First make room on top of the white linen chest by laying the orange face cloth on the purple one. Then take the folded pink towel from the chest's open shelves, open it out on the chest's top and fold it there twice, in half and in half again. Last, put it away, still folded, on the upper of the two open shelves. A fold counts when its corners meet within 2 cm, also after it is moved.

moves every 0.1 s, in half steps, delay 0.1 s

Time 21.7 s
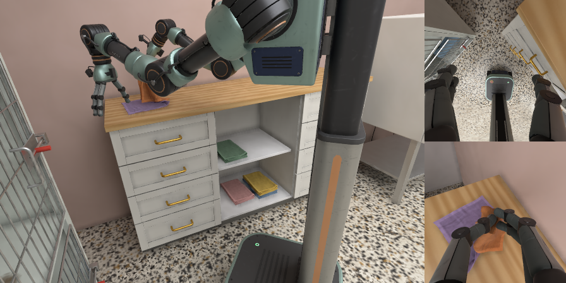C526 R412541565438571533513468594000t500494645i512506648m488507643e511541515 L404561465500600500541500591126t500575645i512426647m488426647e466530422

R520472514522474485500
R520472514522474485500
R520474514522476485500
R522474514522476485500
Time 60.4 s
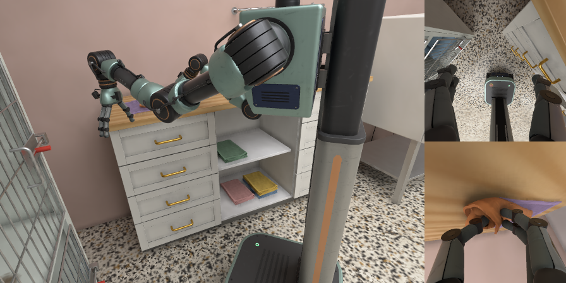C526 R447580547438572530441482422020t500481645i512517646m488519646e542586508 L404581465500600500541500591126t500575645i512426647m488426647e466550422

R546482479t500496501i500505501m500503501
R546462495t500493501i500508501m500506501
R540438509502500498500i500507500m500506500
R532424517502500496500t500496500
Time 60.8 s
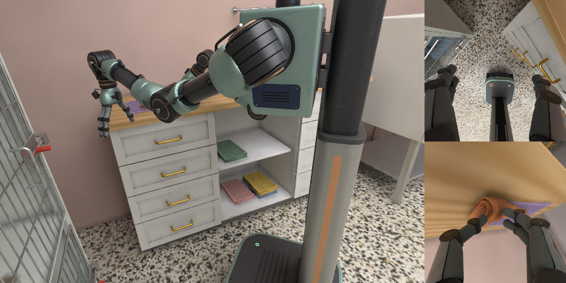C526 R456573546438572531441482422031t500475646i512524647m488524647e547586513 L404581465500600500541500591126t500575645i512426647m488426647e466550422

R522422516500500496500
R514434514500502496500
R508454508
R504474504
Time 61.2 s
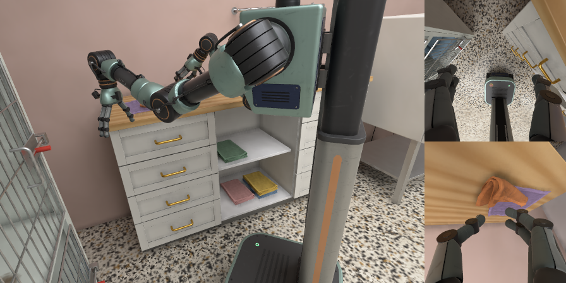C526 R459560549440573532440484422035t500474645i512525647m488525646e543579524 L404581465500600500541500591126t500575645i512426647m488426647e466550422

hold
hold
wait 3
R500498498
hold
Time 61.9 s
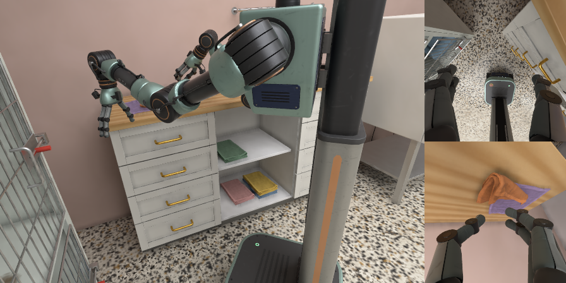C526 R459559550440574532440484422035t500474645i512525647m488525646e543578524 L404581465500600500541500591126t500575645i512426647m488426647e466550422

hold
R498498500496502500500t500502500i500498500m500498500
R496498504490504500500t500505499i500496499m500497499
R494500512482506500500t500502500i500498500m500498500
R490502516476510501500t500506498i500495499m500495499
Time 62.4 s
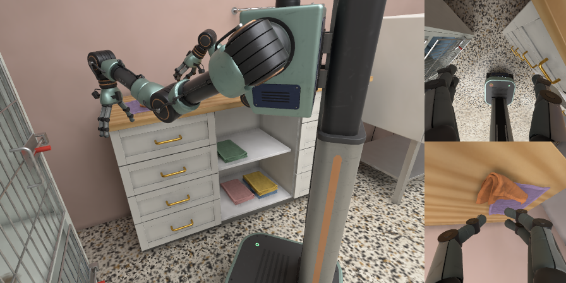C526 R457559552441577526437477426029t500477645i512523646m488523646e542576527 L404581465500600500541500591126t500575645i512426647m488426647e466550422

R486504520470512501500t500499501i500500501m500500501
R484506522466512499500
R484508522466514499500t500497501
R484514520466514497500i500501500
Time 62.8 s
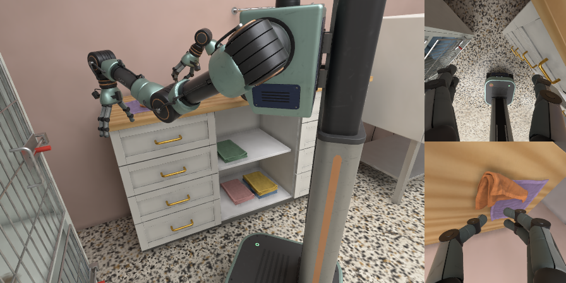C526 R454562556444582513430461441030t500476646i512522647m488523647e541570534 L404581465500600500541500591126t500575645i512426647m488426647e466550422

R484518518466512495500
R484522518466512495500
R484530518466512493500
R484534514468508493500
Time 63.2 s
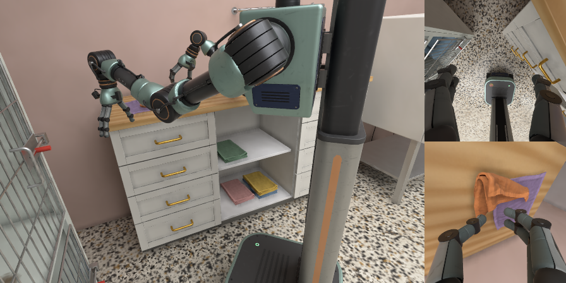C526 R450567560448585498424452457030t500476646i512523647m488523647e538566537 L404581465500600500541500591126t500575645i512426647m488426647e466550422

R486538508472504493500
R490538502480500494500
R494536498486498496500
R496534496490496496500
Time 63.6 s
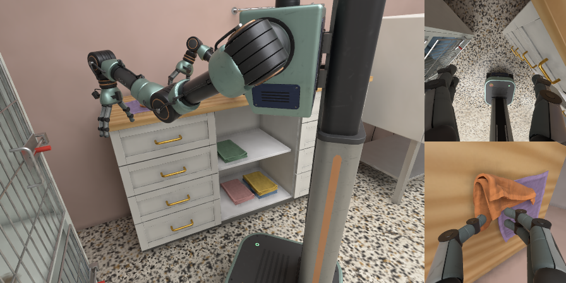C526 R448575561452586483421449466030t500476646i512523647m488523647e536565537 L404581465500600500541500591126t500575645i512426647m488426647e466550422

R492528494494498498500
R486516492
R482506490500500500500
R484500490
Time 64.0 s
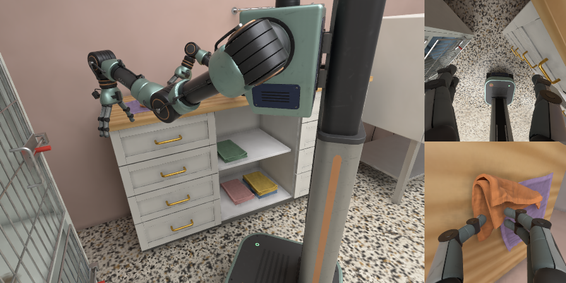C526 R445580560453586480421449466030t500476646i512523647m488523647e534565535 L404581465500600500541500591126t500575645i512426647m488426647e466550422

R490498492
hold
hold
hold
hold
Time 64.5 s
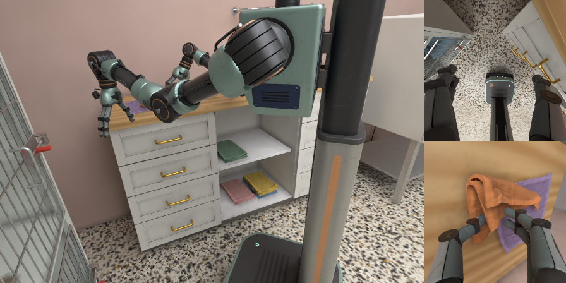C526 R443580559453586480421449466030t500476646i512523647m488523647e532565534 L404581465500600500541500591126t500575645i512426647m488426647e466550422

R502496496t500504500i500495500m500495500
R502496494t500505500m500494500
R500496494t500505500i500495500m500494500
Rt500505500i500494500m500494500
R500494496t500505500i500495500m500494500
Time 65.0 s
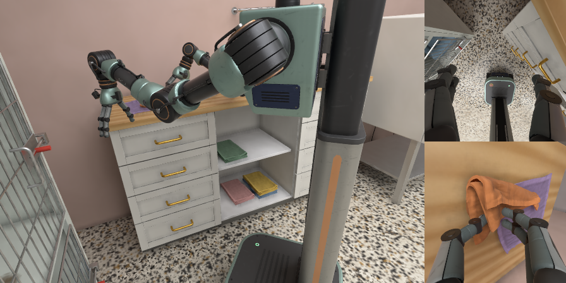C526 R443580559453586480421449466020t500481645i512518647m488517647e532565534 L404581465500600500541500591126t500575645i512426647m488426647e466550422

R500494496t500505500i500494500m500494500
R500494496t500505500i500494500m500494500
R500494496t500505500i500494500m500494500
Rt500505500i500494500m500494500
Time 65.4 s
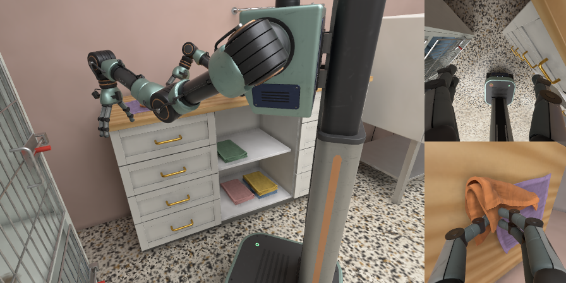C526 R443580558453586480421449466007t500487646i512511647m488510647e532565534 L404581465500600500541500591126t500575645i512426647m488426647e466550422

R498494498t500505500i500494500m500494500
Rt500505500i500494500m500494500
Rt500506499i500493499m500493499
R502496496t500507499
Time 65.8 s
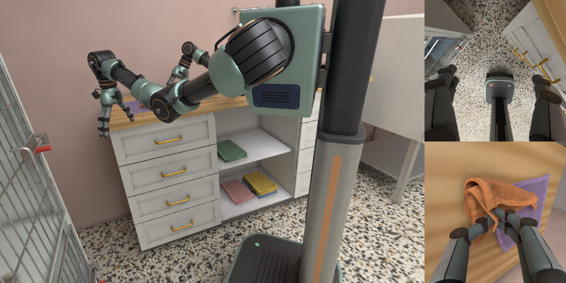C526 R443579558453586480421449466000t500490647i512505648m488506648e531565533 L404581465500600500541500591126t500575645i512426647m488426647e466550422

Rt500513494i500489495m500488494
R502494496504500500500t500525486i500480490m500479489
R502488494508500502500t500533478i500473484m500472483
R504480490516502502500t500532479m500472484
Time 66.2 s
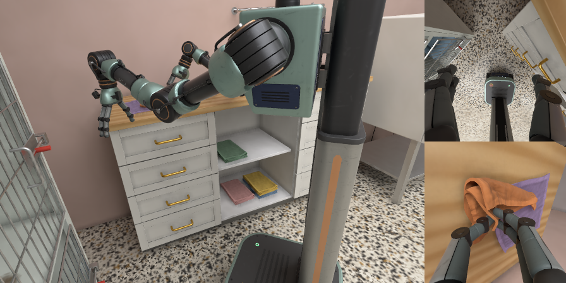C526 R443578558452586483421449465000t500492646i512503647m488505648e532565533 L404581465500600500541500591126t500575645i512426647m488426647e466550422

R506476488524502505500i500475485
R508472482530500505500
R510470478532500505500
R511474472534502507500
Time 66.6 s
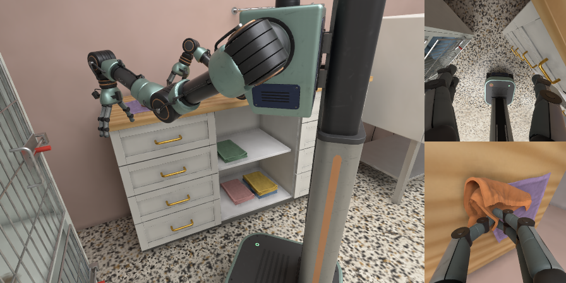C526 R444573555449586501423455456000t500492646i512503647m488505648e532570529 L404581465500600500541500591126t500575645i512426647m488426647e466550422

R513480468534502507500
R519488458534500507500
R523496453534498509500
R527504445530498509500
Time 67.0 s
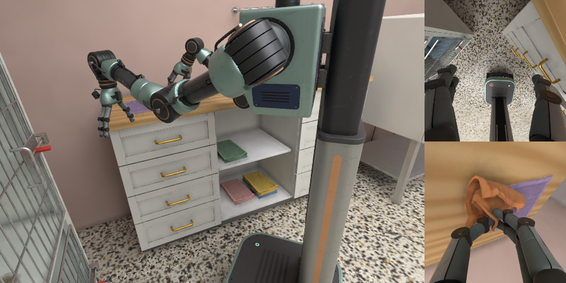C526 R448570547443579524425463444000t500492646i512503647m488505648e534579516 L404581465500600500541500591126t500575645i512426647m488426647e466550422

R529508441526498507500
R523508451518498502500
R515508468510500500500
hold
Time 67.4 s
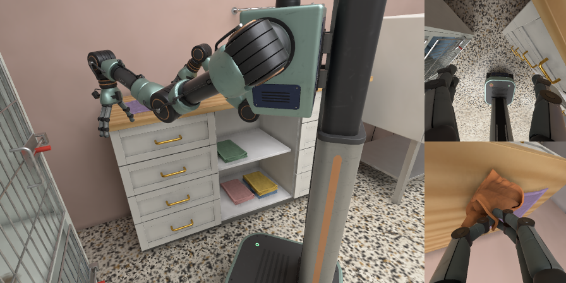C526 R452572538441574532427468440000t500492646i512503647m488504648e536587498 L404581465500600500541500591126t500575645i512426647m488426647e466550422

R502500496
hold
hold
hold
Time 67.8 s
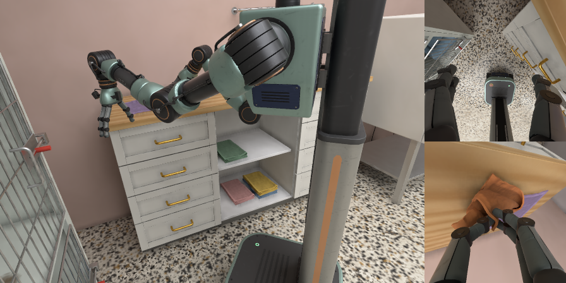C526 R452572538442574532427468440000t500492646i512503647m488504648e536587497 L404581465500600500541500591126t500575645i512426647m488426647e466550422

hold
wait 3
R500490506496500502500
R496480516492502502500
R489466534484502504500
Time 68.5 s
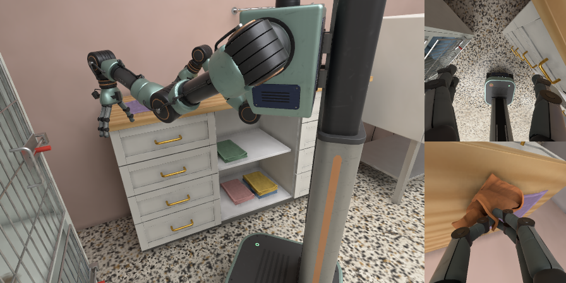C526 R452571539441575531427467441000t500492646i512503647m488504648e536586502 L404581465500600500541500591126t500575645i512426647m488426647e466550422

R483458550476502505500
R478464568470502509500
R476480575468500509500
R474498577466498509500
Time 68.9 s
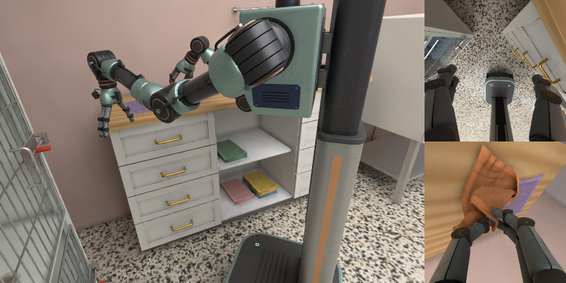C526 R448565551438577518427453449000t500492646i512503647m488505648e538574527 L404582465500600500541500591126t500575645i512426647m488426647e466550422

R474508575466498511500
R476516569472498511500
R479520562476498509500
R485526550480498508500
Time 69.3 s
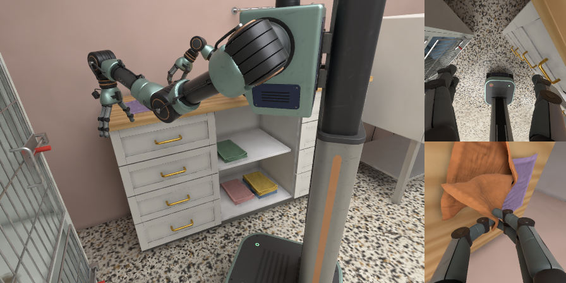C526 R442567567433574499432438461000t500492646i512503647m488505648e541566538 L404581465500600500541500591126t500575645i512426647m488426647e466550422

R487532544484498506500
R491538538488498506500
R493540534490498504500
R495536526492498502500
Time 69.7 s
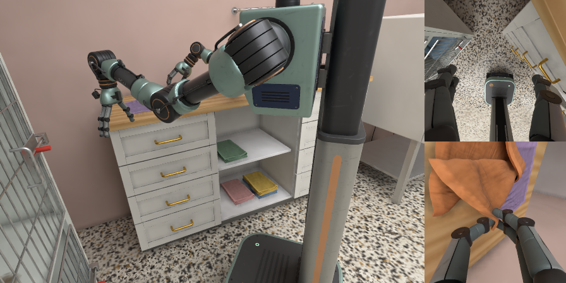C526 R439575576430571489435431468000t500492646i512503647m488505648e541562541 L404581465500600500541500591126t500575645i512426647m488426647e466550422

R498522514496500502500
R500510504
R502502500
hold
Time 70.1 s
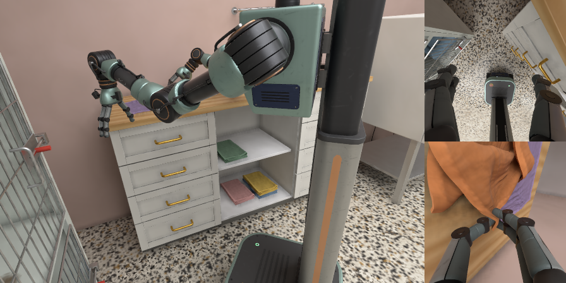C526 R438580580430570487436429470000t500492646i512503647m488505648e540562541 L404581465500600500541500591126t500575645i512426647m488426647e466550422

hold
R496494502502502500500
R488490510506504502500
R476486519514510504500
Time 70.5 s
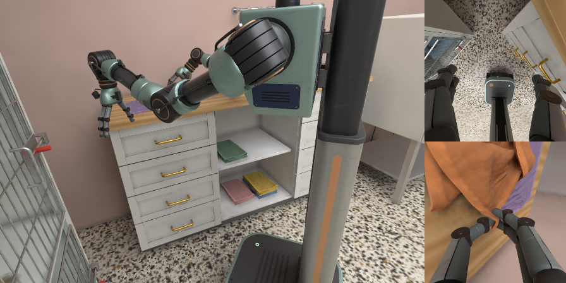C526 R437579581429570489436430470000t500492646i512503647m488505648e539561541 L404581465500600500541500591126t500575645i512426647m488426647e466550422

R463484527520516504500
R451484527522520504500
R441486523522522506500
R436492511522522508500
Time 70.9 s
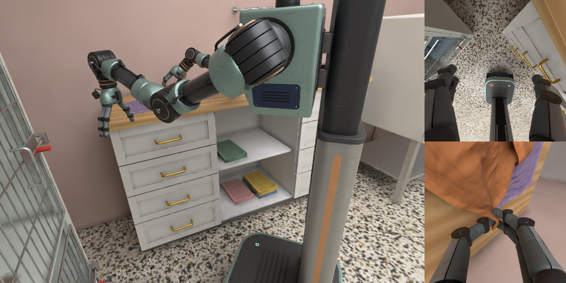C526 R426576588426567509434432468000t500492646i512503647m488505648e531561537 L404581465500600500541500591126t500575645i512426647m488426647e466550422

R434498501520522510500
R436502493516520510500
R434504487514518510500
R436502481510516510500
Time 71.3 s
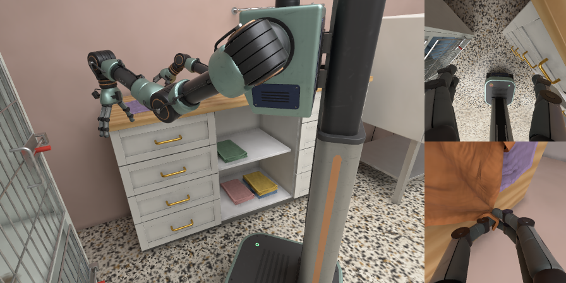C526 R412577588424559527435431469000t500492646i512503647m488505648e521561528 L404581465500600500541500591126t500575645i512426647m488426647e466550422

R437502473506514510500
R439500469502512512500
R443502465500510512500
R447502461498510512500
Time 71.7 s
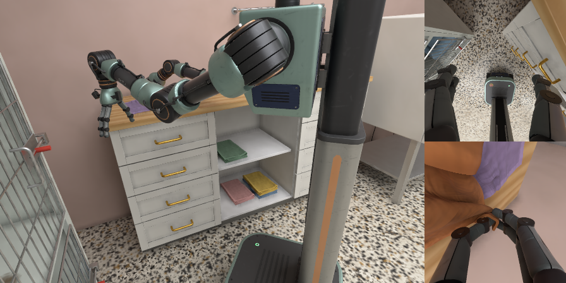C526 R398578582423553535438426474000t500492646i512503647m488505648e512558521 L404581465500600500541500591126t500575645i512426647m488426647e466550422

R451500459498508510500
R463500465498506508500
R477498475496502506500
R490498486
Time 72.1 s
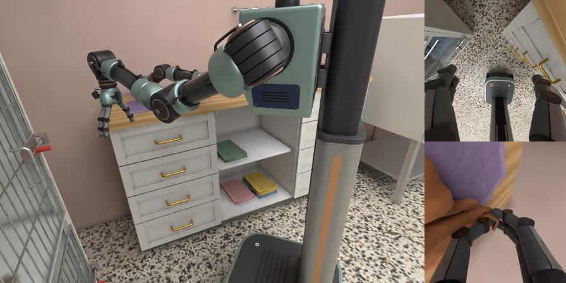C526 R389579575421549537441422478000t500492646i512503647m488505648e506554516 L404581465500600500541500591126t500575645i512426647m488426647e466550422

hold
hold
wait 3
R504496498
R506496500
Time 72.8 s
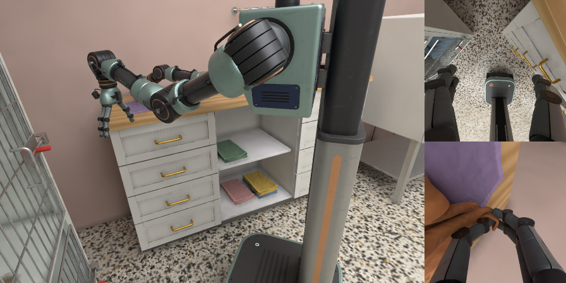C526 R389578575421549537442422478000t500492646i512503647m488505648e506554516 L404581465500600500541500591126t500575645i512426647m488426647e466550422

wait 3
Rt500527483i500480488m500477487
Rt500510492i500496495m500493494
Rt500490498i500514499m500512498
Rt500483500i500521500m500519499
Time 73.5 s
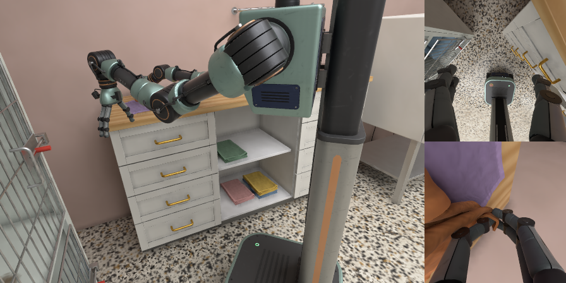C526 R389578575421549537442422478000t500492644i512503646m488506647e506554516 L404581465500600500541500591126t500575645i512426647m488426647e466550422

Rt500481502i500523501m500520500
Rt500489502i500513501m500512501
Rt500496500i500504500m500504500
hold
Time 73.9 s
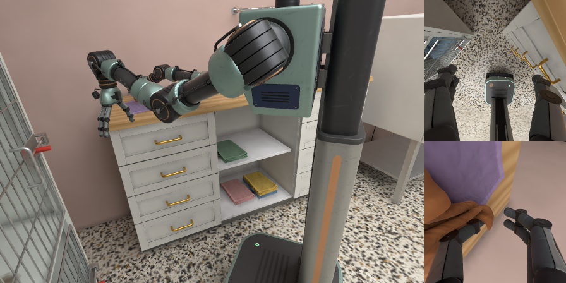C526 R389578575421549537442422479033t500474645i512524646m488524646e506554516 L404581465500600500541500591126t500575645i512426647m488426647e466550422

Ri500499500
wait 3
R498494494
R490490486
R490476480
R497458476502500500500t500501500
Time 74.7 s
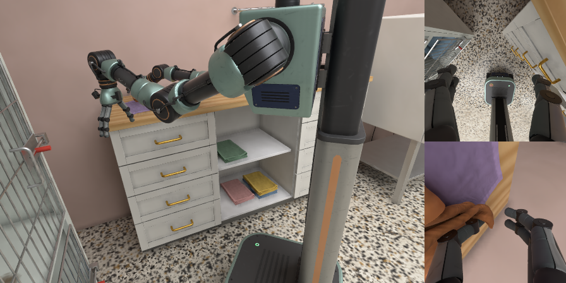C526 R387576573421549537442422479033t500474645i512524646m488524646e505553515 L404581465500600500541500591126t500575645i512426647m488426647e466550422

R516442478506498498500
R542430481510494494500
R568436482514490488500
R587456476516488484500
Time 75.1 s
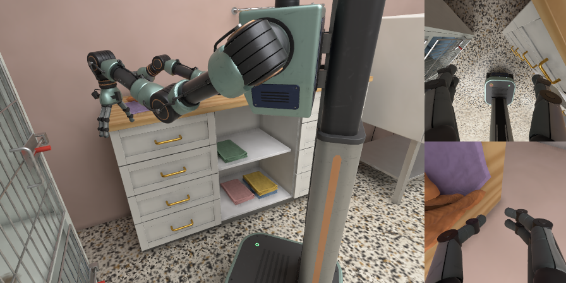C526 R398563568422550537438428469032t500475645i512524646m488524646e509560514 L404581465500600500541500591126t500575645i512426647m488426647e466550422

R597472472516486478500
R599482472517484474500
R601486472515484472500
R601490472513484470500
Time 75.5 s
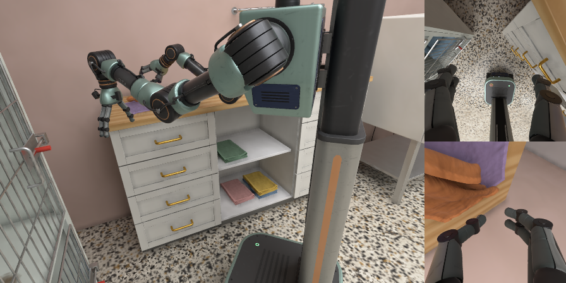C526 R419559563428560535431444454032t500475645i512524646m488524646e519570514 L404581465500600500541500591126t500575645i512426647m488426647e466550422

R603490470511484470500
R603492470511484468500
R597496472509482470500
R587496476507484472500
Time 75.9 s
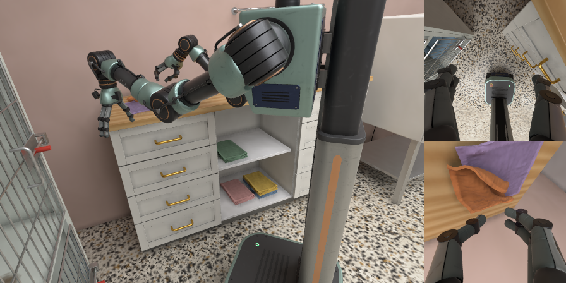C526 R438558557436570532428461443032t500475645i512524646m488524646e527574518 L404581465500600500541500591126t500575645i512426647m488426647e466550422

R572498480505486476500
R550498485504490484500
R528500493502494490500
hold
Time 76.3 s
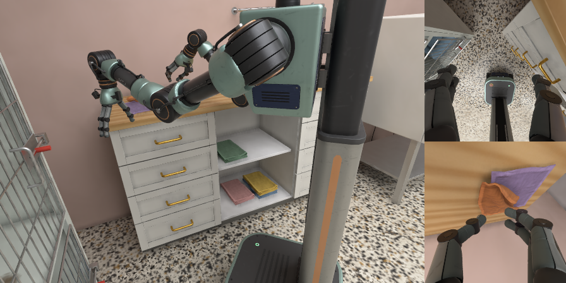C526 R449558554443576530428472437032t500475645i512524646m488524646e531574522 L404581465500600500541500591126t500575645i512426647m488426647e466550422

hold
hold
R502496498
R498496498498498500500t500501500i500499500m500499500
R492496502496494500500t500505499i500496499m500496499
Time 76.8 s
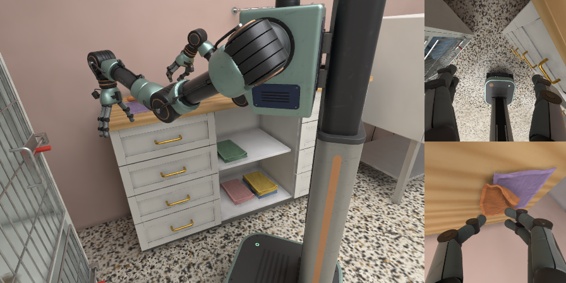C526 R449558554444577530428472436032t500475645i512524646m488524646e531574522 L404581465500600500541500591126t500575645i512426647m488426647e466550422

R478498508494488498500t500501500i500499500m500499500
R464500511490482498500t500499501
R454500515484474498500
R448502517482470498500
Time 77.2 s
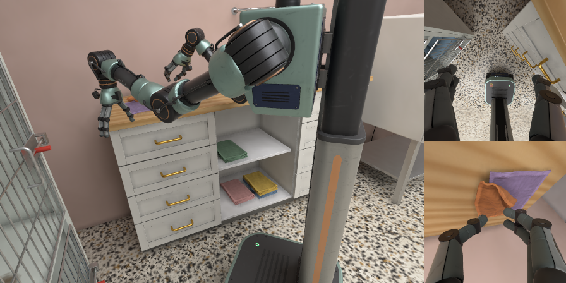C526 R443559556442579519435469431029t500477645i512522646m488523646e528568527 L404581465500600500541500591126t500575645i512426647m488426647e466550422

R444506517482468500500t500499500i500501500
R444508515482468504500
R444512513482468506500
R444518513484468506500
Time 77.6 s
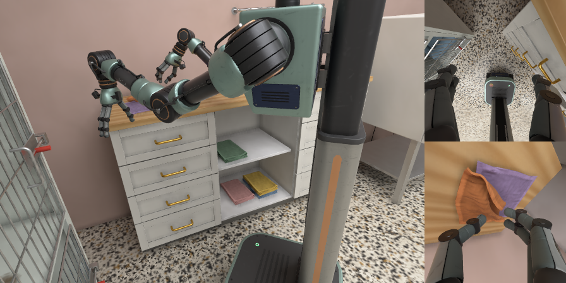C526 R429561560441580490455457422031t500475646i512523646m488523646e521558532 L404581465500600500541500591126t500575645i512426647m488426647e466550422

R446526509484472508500
R450534507486476508500
R458540505488480508500
R472542499494488506500
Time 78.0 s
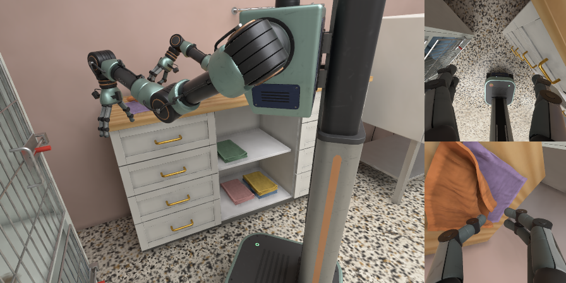C526 R419567562441575471471447420031t500475646i512523646m488523646e514546533 L404581465500600500541500591126t500575645i512426647m488426647e466550422

R484544494498494502500
R492542490
R498534490
R498526480
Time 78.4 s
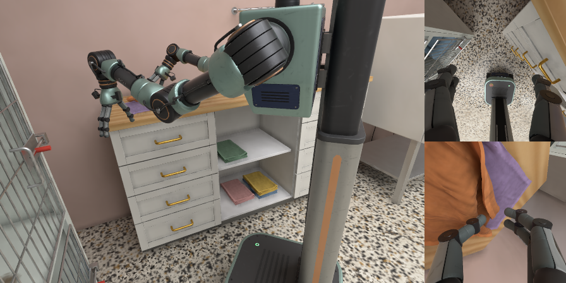C526 R415577561441574467476445420031t500475646i512523646m488523646e513546532 L404581465500600500541500591126t500575645i512426647m488426647e466550422

R495514468
R491506458
R489500452
R487496448
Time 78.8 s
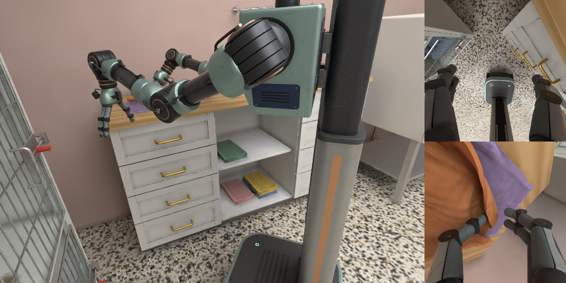C526 R413580554441574467476445420031t500475646i512523646m488523646e513551528 L404581465500600500541500591126t500575645i512426647m488426647e466550422

R485494442
R483494440
R483494438
R483496438
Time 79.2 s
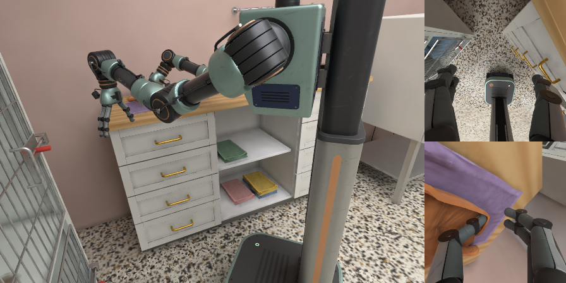C526 R409579540441574467476445420031t500475646i512523646m488523646e511556521 L404581465500600500541500591126t500575645i512426647m488426647e466550422

R483494442
R491478452502502498500
R499456466508506496500
R510434480514512494500
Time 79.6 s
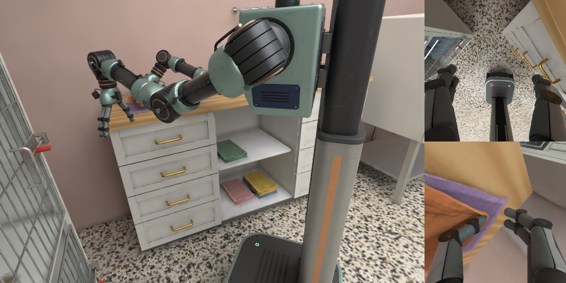C526 R407575530441575470473447419031t500475646i512523646m488523646e508558514 L404582465500600500541500591126t500575645i512426647m488426647e466550422

R524420493520518492500
R546426501524522493500
R566442507528524495500
R584460514528524497500
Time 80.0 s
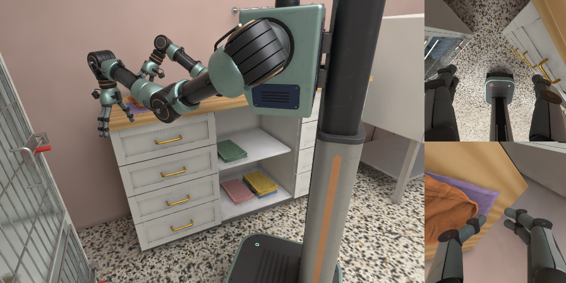C526 R414562531442581490460461417031t500475646i512523646m488523646e508561509 L404581465500600500541500591126t500575645i512426647m488426647e466550422

R594470518528522499500
R594480518526520501500
R584490518522518500500
R566496513516512500500
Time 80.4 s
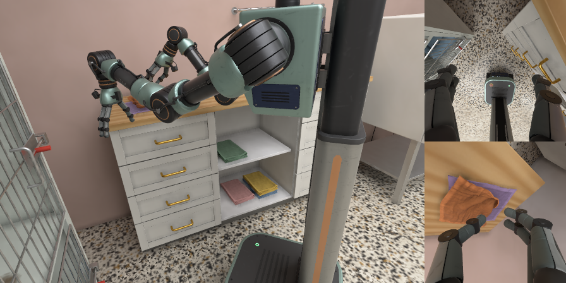C526 R435556536442580518445478419031t500475646i512523646m488523646e514571505 L404581465500600500541500591126t500575645i512426647m488426647e466550422

R540498509510506500500
R518500504
R506500500
R502500498500500500500
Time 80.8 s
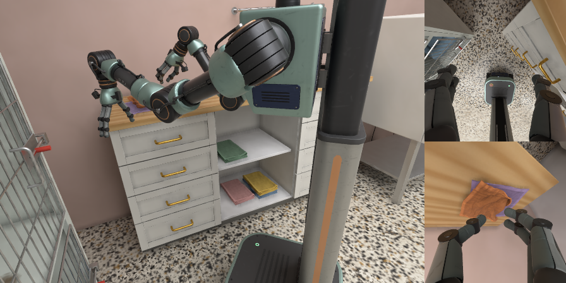C526 R440556537442578523443482420031t500475646i512523646m488523646e517573504 L404581465500600500541500591126t500575645i512426647m488426647e466550422

hold
R500498498t500504500i500497500m500497500
R490496498500500498500t500504499i500498500m500498500
R474498499498498494500t500514495i500490497m500491497
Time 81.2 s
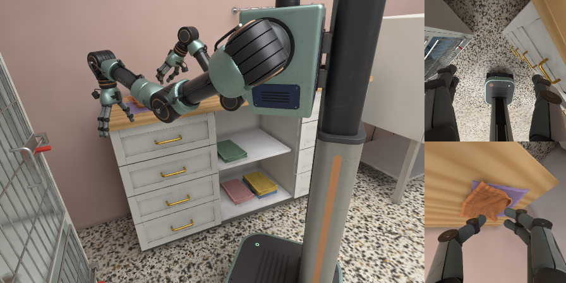C526 R440556537442579523443482420028t500477646i512522646m488522646e516573504 L404581465500600500541500591126t500575645i512426647m488426647e466550422

R450502499498496488500t500502500i500499500m500499500
R428504498496494484500t500510497i500493498m500493498
R412510498494492480500t500495503i500502502m500502502
R408518500494492480500t500495502
